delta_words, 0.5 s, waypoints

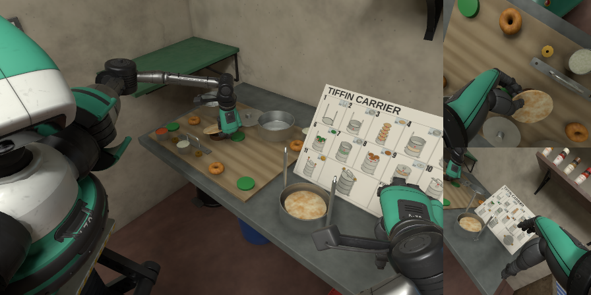R 221 428 320, 14 92 36, 34 -39 86, 96, tips 15 -12 123, 21 106 124, 4 106 125, -13 107 122, -28 104 102. L -67 645 964, -27 70 66, -27 -71 65, 3, tips 15 -37 124, 24 -55 125, 6 -54 126, -10 -40 63, -21 -39 56. Base. Camera 706, -6 60 80, 99 10 0

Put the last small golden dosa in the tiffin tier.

R right 0t500500500i500500500r500500500 L left 7 up 44 away 18 tipaway 0 close 3t501488496i499506498m500507497r500499494l500499496 B500500500
